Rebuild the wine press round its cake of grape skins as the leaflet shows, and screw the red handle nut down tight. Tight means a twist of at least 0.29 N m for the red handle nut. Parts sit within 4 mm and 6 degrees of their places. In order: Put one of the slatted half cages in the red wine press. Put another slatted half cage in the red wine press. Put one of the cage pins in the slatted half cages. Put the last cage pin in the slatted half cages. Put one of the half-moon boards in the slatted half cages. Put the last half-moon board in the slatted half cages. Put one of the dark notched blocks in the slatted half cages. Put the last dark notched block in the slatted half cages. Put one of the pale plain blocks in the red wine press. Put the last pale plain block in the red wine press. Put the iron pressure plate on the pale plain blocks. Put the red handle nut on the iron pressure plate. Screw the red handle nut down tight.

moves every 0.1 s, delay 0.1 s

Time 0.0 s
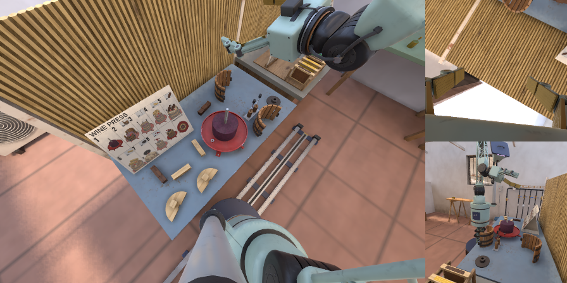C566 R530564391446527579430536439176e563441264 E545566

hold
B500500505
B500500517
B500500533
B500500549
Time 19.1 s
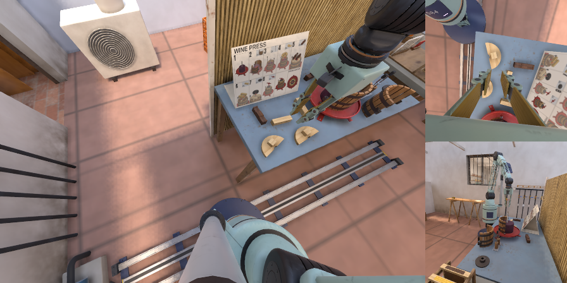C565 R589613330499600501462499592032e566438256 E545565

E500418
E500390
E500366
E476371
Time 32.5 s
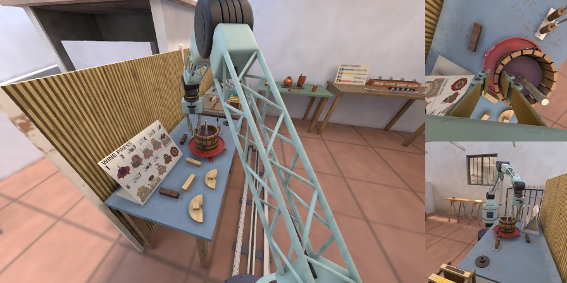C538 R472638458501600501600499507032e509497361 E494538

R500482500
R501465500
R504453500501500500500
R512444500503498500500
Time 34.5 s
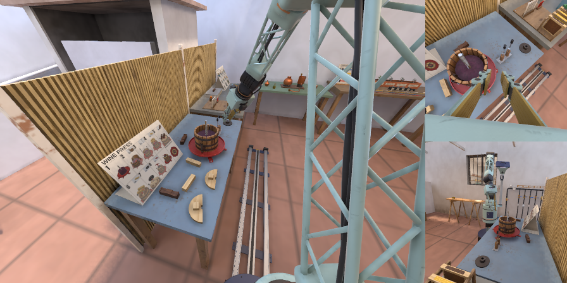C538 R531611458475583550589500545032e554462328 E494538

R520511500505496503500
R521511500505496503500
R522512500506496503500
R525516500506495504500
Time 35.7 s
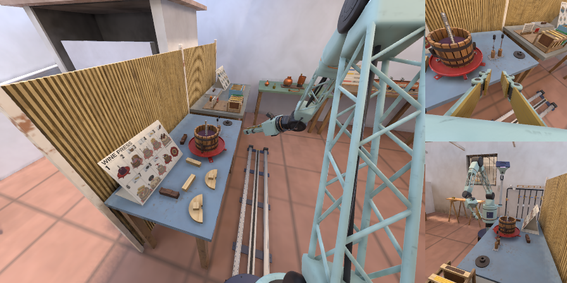C538 R572640458443555562574500568032e602493356 E494538

R532545499507493507500
R527545499506494506500
R519541499504497505500
R511533499503499503500
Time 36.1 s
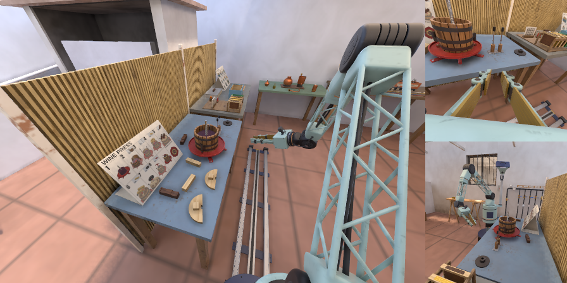C538 R584659458433543560567500575032e620517367 E494538

R505523499
R502513500
R500505500
hold
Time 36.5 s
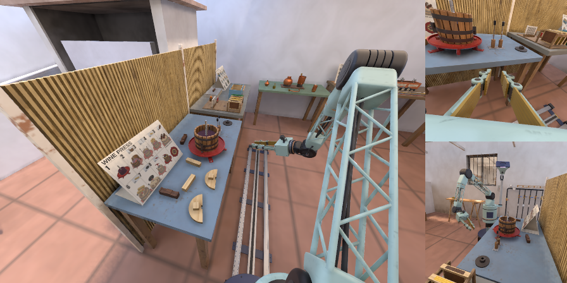C538 R587667458431540560566500575032e624524370 E494538

hold
hold
hold
hold
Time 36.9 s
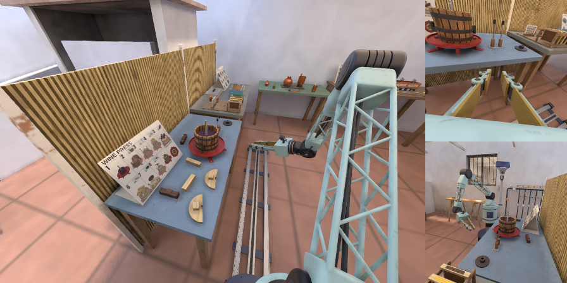C538 R587667458432541561566500575032e624523370 E494538

hold
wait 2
R499492502498499501500
R497484504496498501500
R490475508490495502500
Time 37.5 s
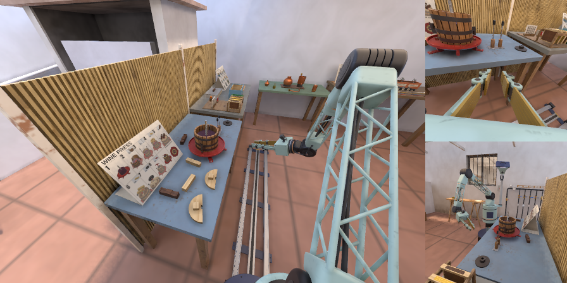C538 R586664459430542559565503576032e622521369 E494538

R484471512484493504500
R480471515480493503500
R480476516479494501500
R479478517478495499500
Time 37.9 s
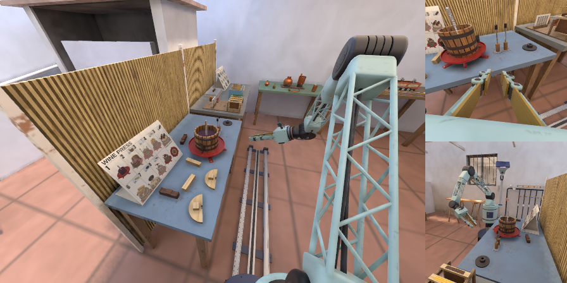C538 R579652465424552539558526577032e613514369 E494538

R479481517478496497500
R478481518478498494503
R477482520479500492500
R475482520479501490500
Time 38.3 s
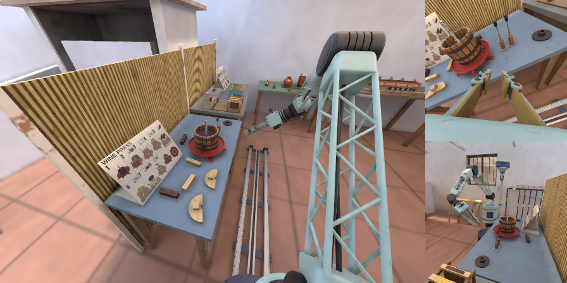C538 R569644473428567516558546567035e600513373 E494538

R474483521480503486500
R473483523482506483500
R471482524484509481500
R470483525487511479500
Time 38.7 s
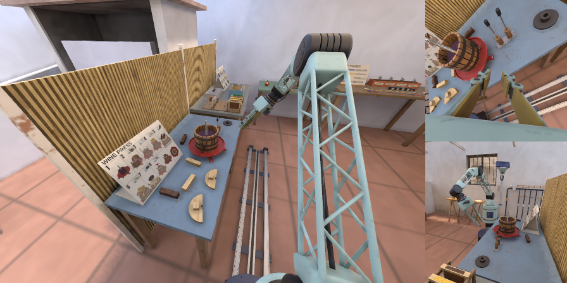C538 R558636482446584499573548548035e582514379 E494538

R468484526491513477500
R467484527496515476500
R467485527501516477500
R468485527506518478500
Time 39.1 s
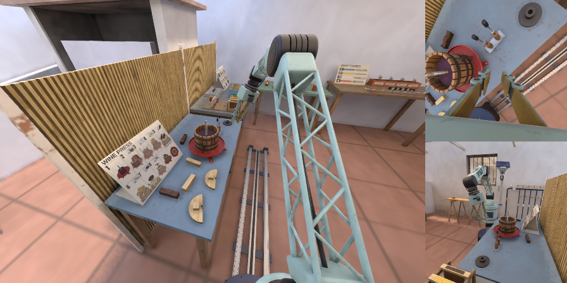C538 R545629493476597499593524527035e561514382 E494538

R468487527510519480500
R467488527514519482500
R469489526519519486500
R469490526522518489500
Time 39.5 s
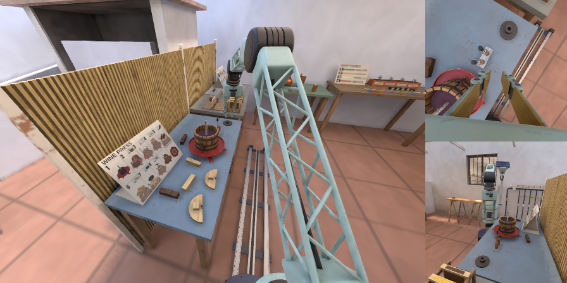C538 R532624505503598518600497500035e541508377 E494538

R472492524523516493500
R472496522523513497500
R477499518521510500500
R480502514517508501500
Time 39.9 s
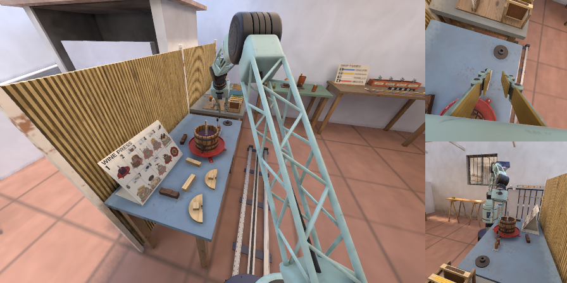C538 R522621515514590542598494480035e532503372 E494538

R486506510513505502500
R491509505508502502500
R497508501504501501500
hold
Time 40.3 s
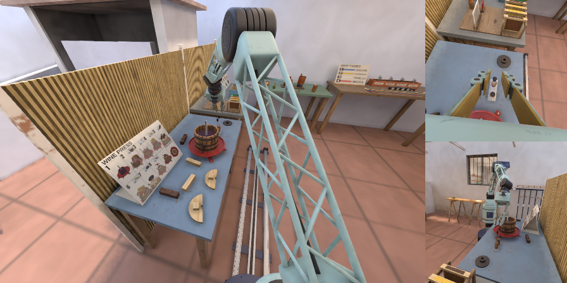C538 R517623519516582555596500472035e526501369 E494538

hold
hold
hold
hold
hold
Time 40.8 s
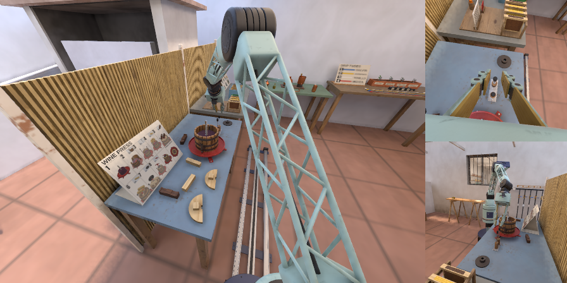C538 R517623518516582555596500472035e526501369 E494538

R500506499
R500513499
R501520500
R501523501
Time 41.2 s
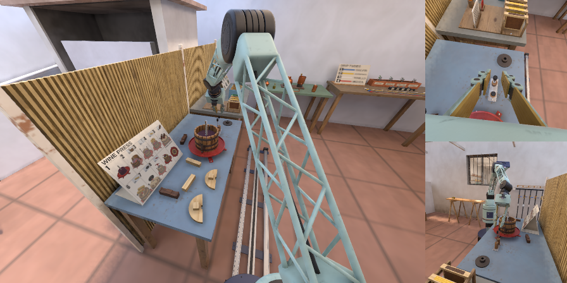C538 R517628518516582555596500472035e526503371 E494538

R500523500501500500500
R500521499
R500516499
R500511500
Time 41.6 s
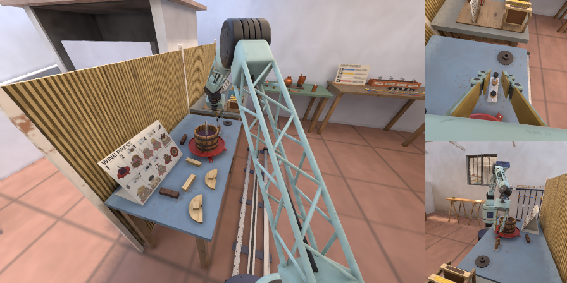C538 R517637518516582555596500472035e526506373 E494538

hold
hold
hold
R500500500500500500472
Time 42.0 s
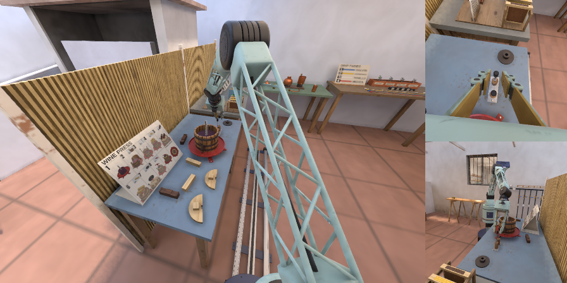C538 R517638518516582555596500472035e525507374 E494538

hold
hold
hold
hold
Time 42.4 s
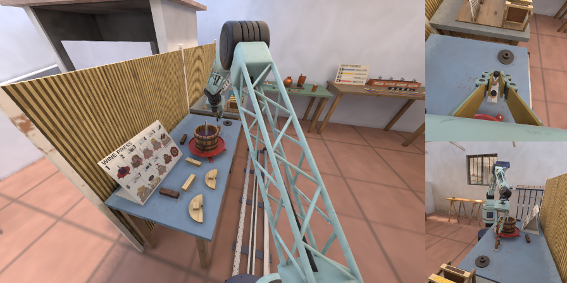C538 R517638518516582555596500472015e525507374 E494538

hold
hold
hold
R500491500
R500480500
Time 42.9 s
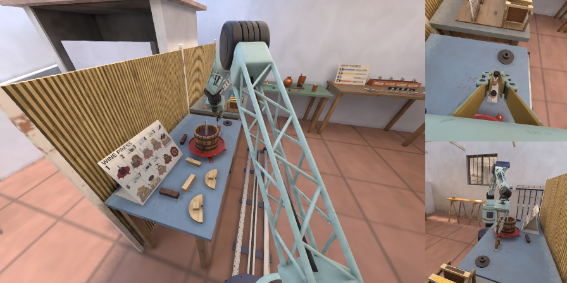C538 R517637518516582556596500472014e526506373 E494538

R500465500
R500455500
R500448500
R500447500
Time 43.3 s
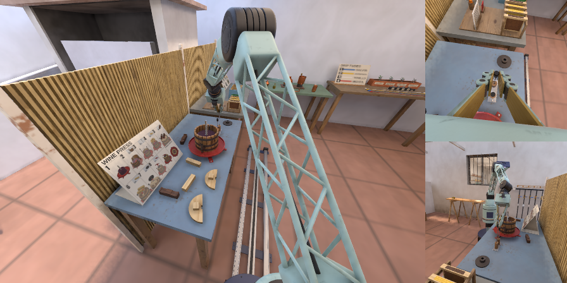C538 R517619518516582556596501472014e527499368 E494538

R500450501
R500450500
R500453500
R500459500
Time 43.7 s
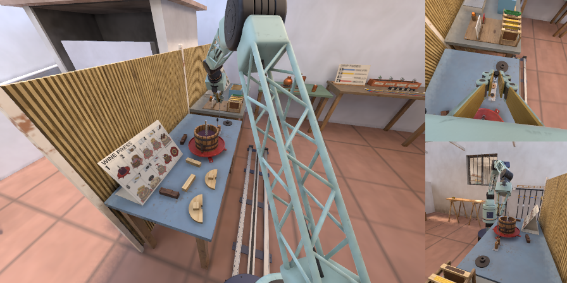C538 R517598518515582555596501472014e528492362 E494538

R500472501
R500483501
R500494501
R500498500
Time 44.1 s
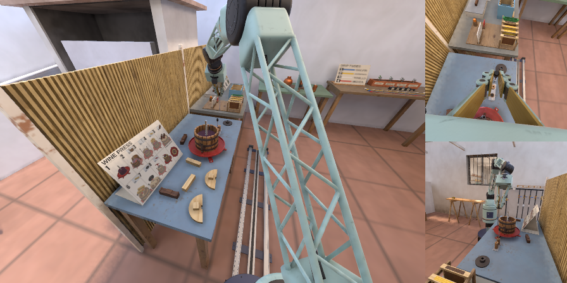C538 R517589518516582555596500472014e529490360 E494538

hold
hold
B502499500
B507497500
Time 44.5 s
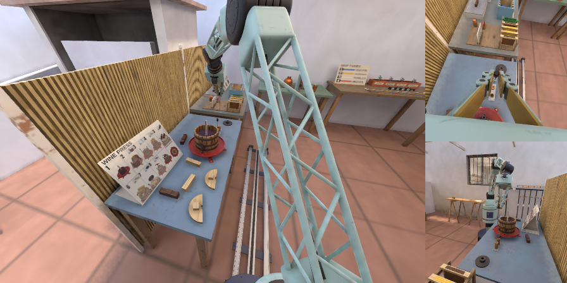C538 R517589518516582556596500472014e529490360 E494538

B514495500
B522491500
R500501501499500500500 B529488500
B535485500
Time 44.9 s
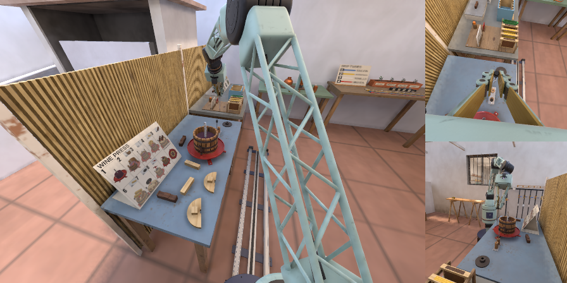C538 R517589518516581556596500472014e528490360 E494538

B541483500
R502499500 B546481501
B552478501
B556477500
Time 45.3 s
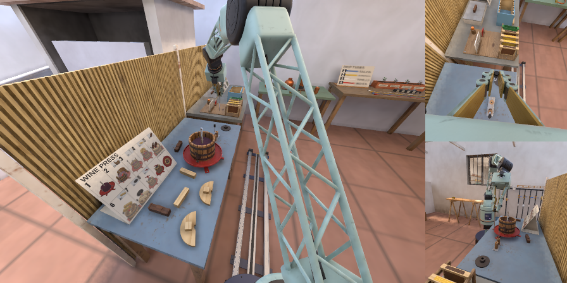C538 R517589518516582555596500472014e528490360 E494538

B560475500
B562473501
B564473501
B566473500
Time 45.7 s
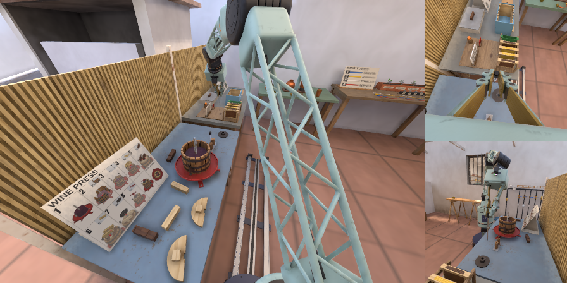C538 R517589518516582555596500472014e529490360 E494538

B567472500
B566472500
B565472501
B564473501
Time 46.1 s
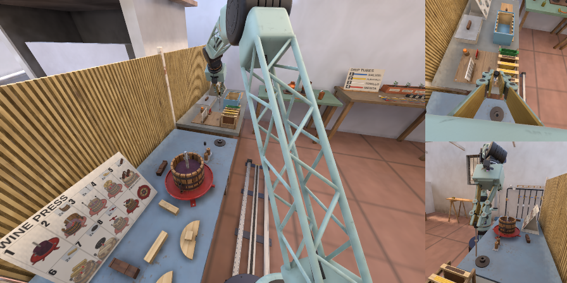C538 R517589518516582555596500472014e529490360 E494538

B561475500
B557476500
B552477500
B548480501
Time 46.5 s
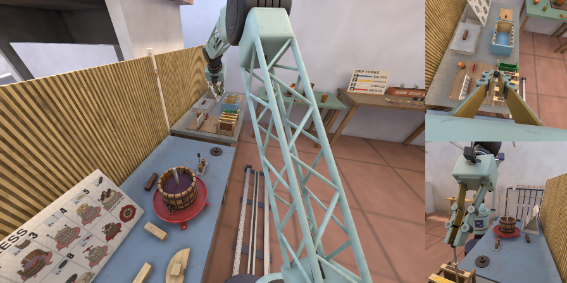C538 R517589518516582555596500472014e528490358 E494538

B543482501
B537484500
B530488500
B523490500
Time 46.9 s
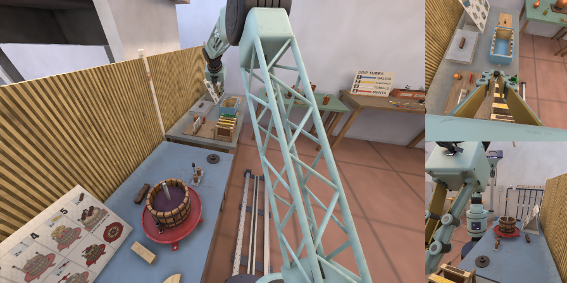C538 R517589518515582555596500472014e529490360 E494538

B516493500
R500499499501500500500 B509497500
hold
R501499499
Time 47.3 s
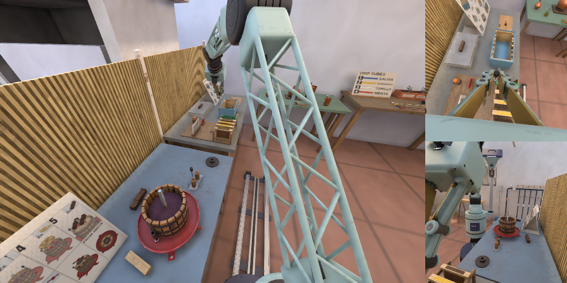C538 R517589518516582555596500472014e528490360 E494538

R500500500
hold
hold
hold
E507505
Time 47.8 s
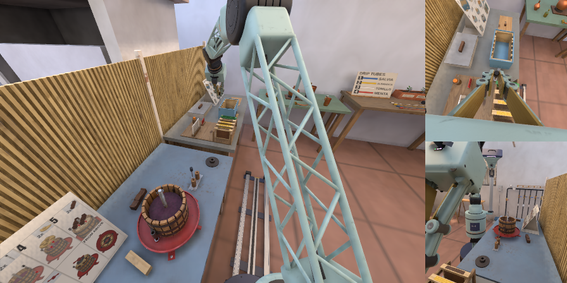C538 R517589518516582555596500472014e529490360 E494538

E529521
E562544
E593566
E611578
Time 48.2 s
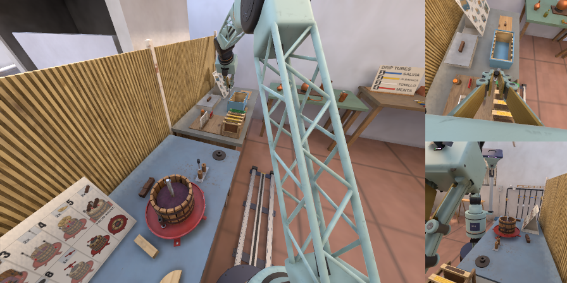C544 R561587514524582552591500458014e548487356 E502544

E610577
E589562
E556539
hold
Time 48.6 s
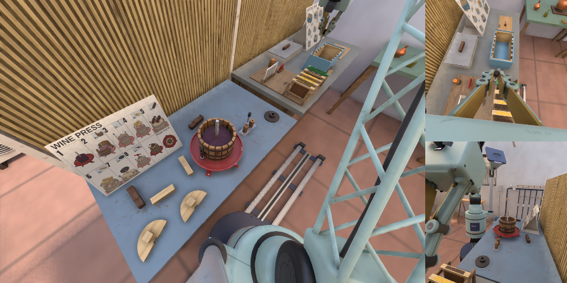C561 R677581467544582537564500423014e599481330 E527561

hold
hold
hold
hold
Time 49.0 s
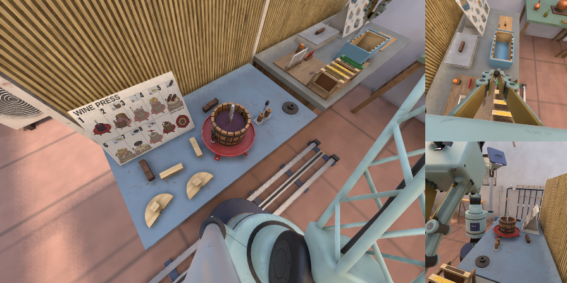C564 R691580457546582534559500420014e604481325 E531564

hold
R498492499
R494484498499500502500
R480480492496499506500
R467484487492497510500
R456494483489496513500
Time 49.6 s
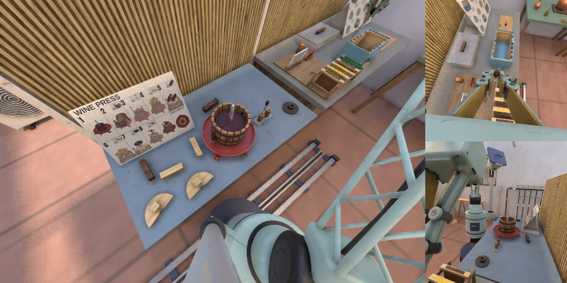C564 R686574455542585532560501420014e602478322 E531564

R450505481487496515500
R448517480487496516500
R448520480487496516500
R450523480486497516500
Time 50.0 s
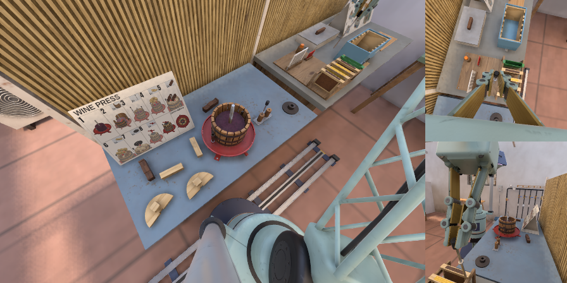C564 R665577447523595520565500424014e599477323 E531564

R451526481486497516500
R451528481486496516500
R451527480486496515500
R452529481486496515500
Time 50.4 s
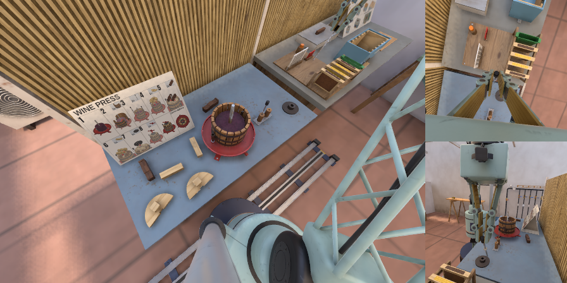C564 R646586440506600506568500427014e599481327 E531564

R452530481486496514500
R453531481486497514500
R453533481485497514500
R454533482486497514500
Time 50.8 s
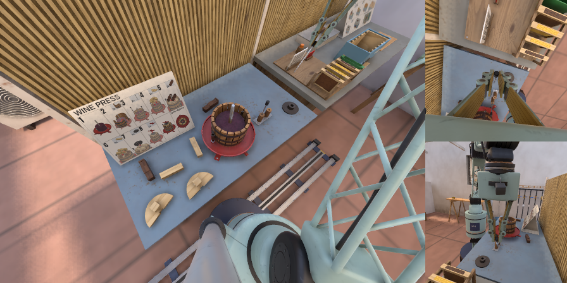C564 R626598432488599488572500431014e597487334 E531564

R454534482486497513500
R454534481486496513500
R454535482486496513500
R455536482486497512500
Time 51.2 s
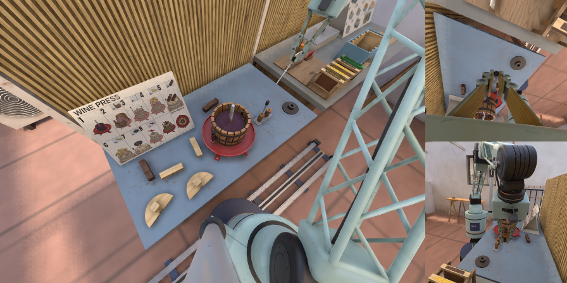C564 R604614423472590466576500435014e595501346 E531564

R456537482486497511500
R456539482487497511500
R458540483487498511500
R459541484487498511500
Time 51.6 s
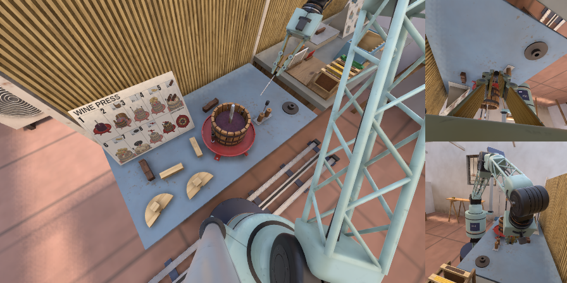C564 R586629416462577449579499439014e591516357 E531564

R460542484487497510500
R463543485489498509500
R468543487491499508500
R480540491494499505500
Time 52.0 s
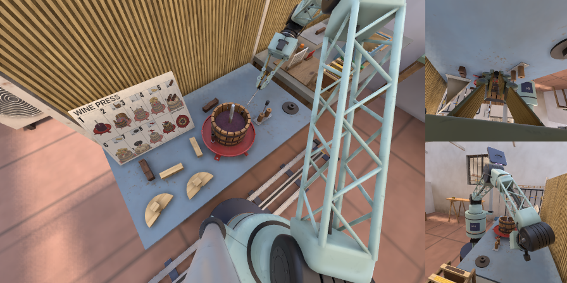C564 R569647409455562435582500443014e586535367 E531564

R490535496497500503500
R496525498
R499516499500501500500
R500507500
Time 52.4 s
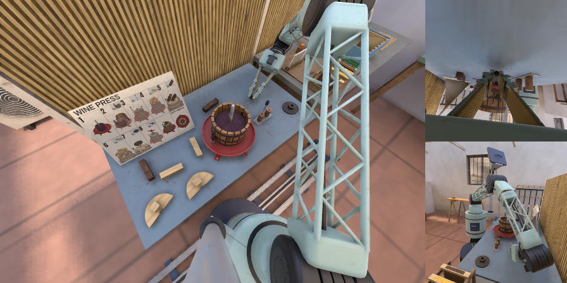C564 R565660407453556432582500443014e586546370 E531564

hold
hold
hold
hold
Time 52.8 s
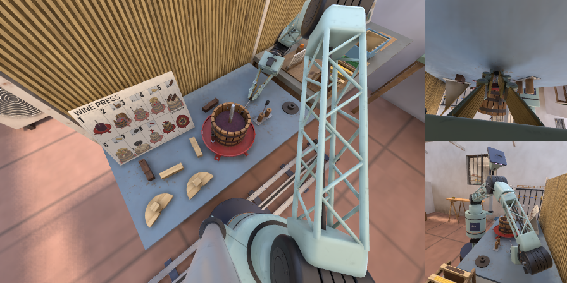C564 R565662408453557432582500443014e586546370 E531564

hold
hold
R499500499
hold
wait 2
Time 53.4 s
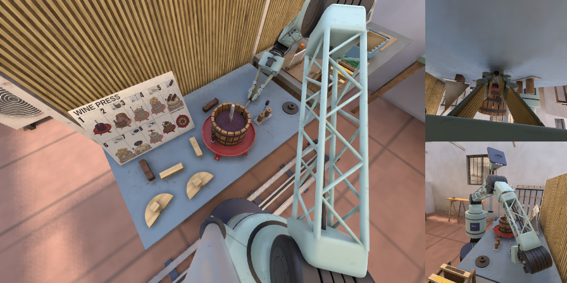C564 R565662407453557432582500443014e586545370 E531564

R497500501500495500500
R495500501500490500500
R492500501500486500500
R491499501500483500500
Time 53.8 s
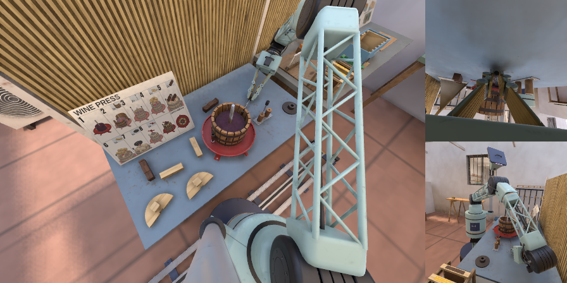C564 R564662408459557429587500450014e583547371 E531564

R490500500500485500500
R492500497500488500500
R494500491500493500500
R495499487
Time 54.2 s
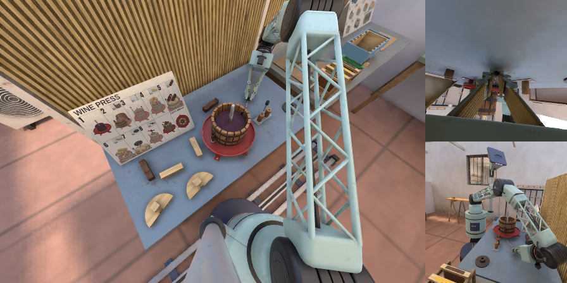C564 R560662406474557422595501469014e571549373 E531564

R495499485
R495499486500501500500
R495500485
R495500485
